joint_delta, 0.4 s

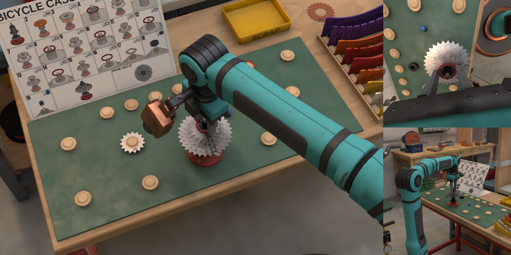R joints -30 -10 106 0 84 -83, 486 243 135, 0 0 -100, -92 -39 0, 41. Camera -157 408 1143, 53 -11 -84, -24 -97 -2

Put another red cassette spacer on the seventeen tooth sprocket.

R500499507500494500490
